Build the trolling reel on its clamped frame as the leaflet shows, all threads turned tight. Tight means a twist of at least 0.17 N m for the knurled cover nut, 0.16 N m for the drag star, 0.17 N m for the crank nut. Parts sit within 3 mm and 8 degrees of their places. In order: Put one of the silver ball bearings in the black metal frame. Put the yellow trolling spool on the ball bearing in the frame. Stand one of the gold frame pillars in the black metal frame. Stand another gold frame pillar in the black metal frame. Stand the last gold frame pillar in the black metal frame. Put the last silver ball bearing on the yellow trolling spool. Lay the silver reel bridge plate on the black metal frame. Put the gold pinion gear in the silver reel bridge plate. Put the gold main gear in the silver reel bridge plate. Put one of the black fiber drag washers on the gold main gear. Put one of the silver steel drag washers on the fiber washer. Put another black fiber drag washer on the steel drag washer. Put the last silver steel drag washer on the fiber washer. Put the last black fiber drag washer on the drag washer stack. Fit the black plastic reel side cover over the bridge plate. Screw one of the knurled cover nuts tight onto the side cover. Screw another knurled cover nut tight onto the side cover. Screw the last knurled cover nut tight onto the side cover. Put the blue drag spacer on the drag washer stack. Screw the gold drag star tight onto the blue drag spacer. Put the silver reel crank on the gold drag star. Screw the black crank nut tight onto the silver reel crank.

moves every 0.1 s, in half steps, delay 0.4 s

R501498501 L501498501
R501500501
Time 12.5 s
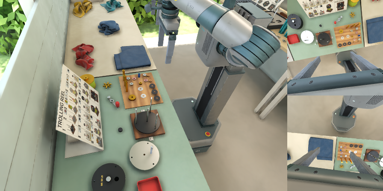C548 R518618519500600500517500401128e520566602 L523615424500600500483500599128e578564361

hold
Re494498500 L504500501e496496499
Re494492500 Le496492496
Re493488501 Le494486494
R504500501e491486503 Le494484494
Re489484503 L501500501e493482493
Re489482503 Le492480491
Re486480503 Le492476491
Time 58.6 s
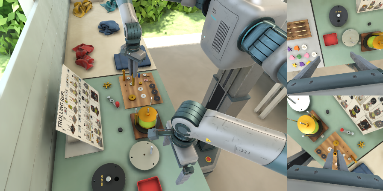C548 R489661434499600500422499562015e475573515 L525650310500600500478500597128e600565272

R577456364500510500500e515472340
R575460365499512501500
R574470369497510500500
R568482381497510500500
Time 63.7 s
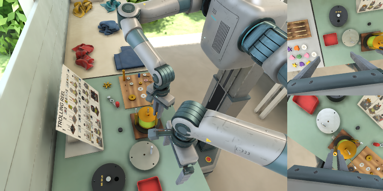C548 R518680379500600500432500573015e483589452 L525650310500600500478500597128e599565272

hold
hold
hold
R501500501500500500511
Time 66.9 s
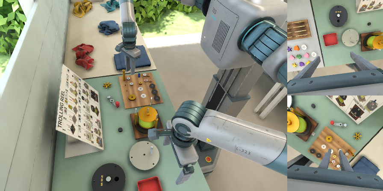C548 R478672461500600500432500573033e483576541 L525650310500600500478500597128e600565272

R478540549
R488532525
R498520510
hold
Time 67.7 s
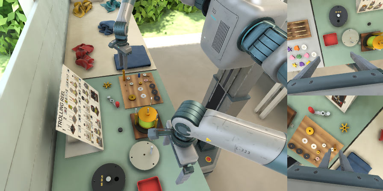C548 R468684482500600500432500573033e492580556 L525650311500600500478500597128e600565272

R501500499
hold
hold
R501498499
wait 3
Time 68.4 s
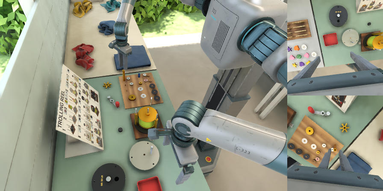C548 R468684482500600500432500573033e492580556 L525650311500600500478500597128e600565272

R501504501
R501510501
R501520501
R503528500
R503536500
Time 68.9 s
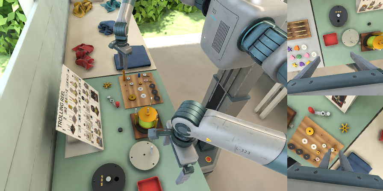C548 R468684482500600500432500573033e492580555 L525650311500600500478500597128e600565272

R501540501
R501536501e493516487
R503530503
R501520501
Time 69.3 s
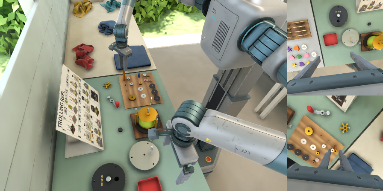C548 R468688482500600500432500573033e491583554 L525650311500600500478500597128e600565272

R503512503500500500467
hold
hold
hold
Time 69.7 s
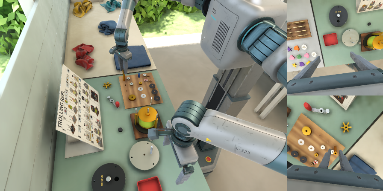C548 R468694482500600500432500573033e490585553 L525650311500600500478500597128e600565272

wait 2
R501488501
R501472501
R503444497
R509424492
R523406466e492454491
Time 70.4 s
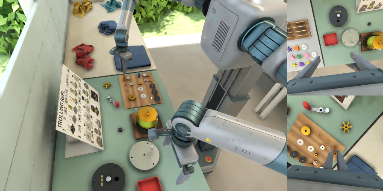C548 R468694482500600500432500573014e490585553 L525650311500600500478500597128e600565272

R538400441e478448469
R553400412
R562406395
R571414383
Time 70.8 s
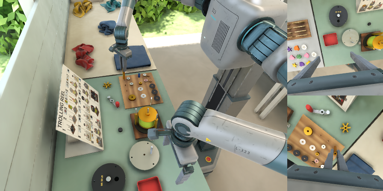C548 R469686481500600500432500573014e491580554 L525650311500600500478500597128e600565272

R572420379
R577428375e452462382
R577432375e455458371
R579438372
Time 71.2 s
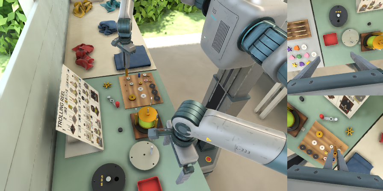C548 R477670467500600500432500573014e485573544 L525650311500600500478500597128e600565272

R579442369
R579448369
R579452369e485472347
R577460375
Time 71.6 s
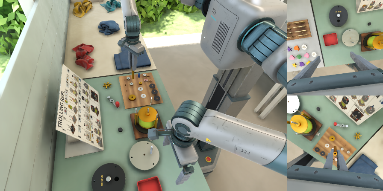C548 R489658446500600500432500573014e477566524 L525650310500600500478500597128e600565272

R574472384
R562488403
R549504424
R532516452
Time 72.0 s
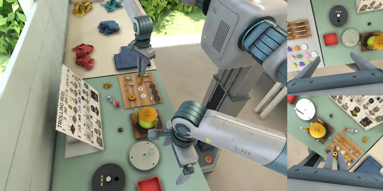C548 R501650424500600500432500573014e474562499 L525650310500600500478500597128e600565272

R517520475
hold
R503508500
hold
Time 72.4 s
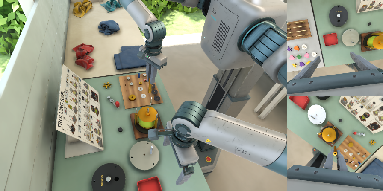C548 R511649408500600501432500573014e475562481 L525650310500600500478500597128e600565272

hold
hold
hold
R501502504
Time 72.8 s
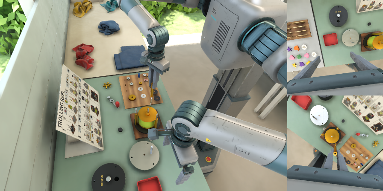C548 R512651406500600500432500573014e475564480 L525650311500600500478500597128e600565272

R501506504
R501508504
R501508504
R503506503
R501506501
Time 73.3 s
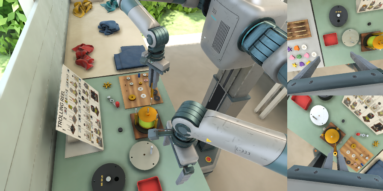C548 R512651406500600500432500573014e475564480 L525650310500600500478500597128e600565272

R501506501
R500508503
R501510504
R503510503
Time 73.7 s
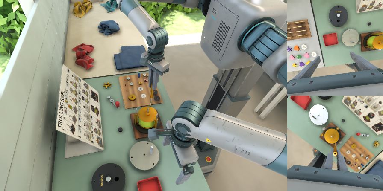C548 R512653406500600500432500573014e475565480 L525650310500600500478500597128e600565272

R503508503
hold
hold
hold
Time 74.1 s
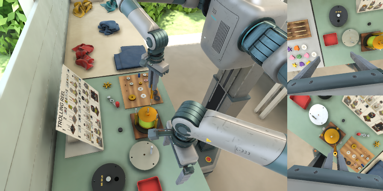C548 R512655406500600500432500573014e475566480 L525650310500600500478500597128e600565272

hold
hold
hold
R501498504
hold
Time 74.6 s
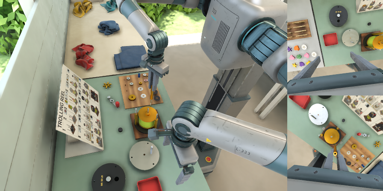C548 R512656406500600500432500573014e475567479 L525650310500600500478500597128e600565272

hold
R503506503
R503516503
R503532503e499518496
R500546503
R500564503
R501578501
R503590503
R501594501
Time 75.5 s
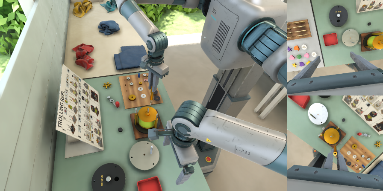C548 R512659406500600500432500573014e474569479 L525650310500600500478500597128e600565272

R501590504
R503580503e504552493
R501566504
R503550503
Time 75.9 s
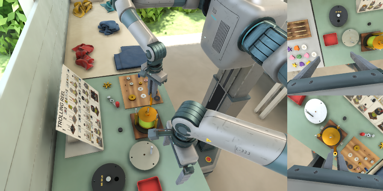C548 R512672406500600500432500573014e475580478 L525650310500600500478500597128e600565272

R501532501
R501518501
hold
hold
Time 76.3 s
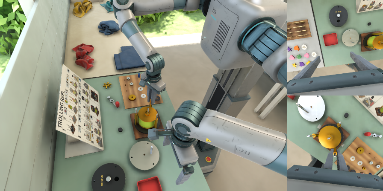C548 R512686406500600500432500573014e475587477 L525650310500600500478500597128e600565272

hold
R501498501500500500512
hold
hold
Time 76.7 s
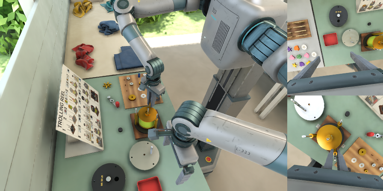C548 R512688406500600500432500573014e476589476 L525650310500600500478500597128e600565272

R501498504
R501496504
R501486504
R501470501
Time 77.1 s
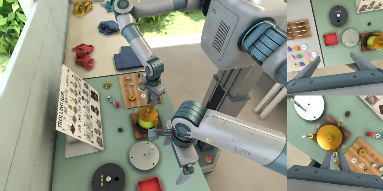C548 R512688406500600500432500573026e476589476 L525650310500600500478500597128e600565272

R501444501
R501422504
R501398516499504501500
R501390533500506500500e490422535
R498420575500514500500e491436571
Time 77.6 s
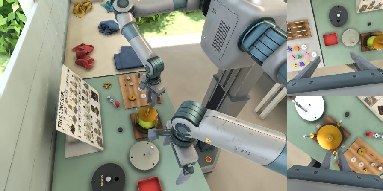C548 R512683406500600500432500573026e475587477 L525650310500600500478500597128e600565272

R494464617500522500509
R493508647500530500500
R492532658500534500500
R492548658501536499500e512534656
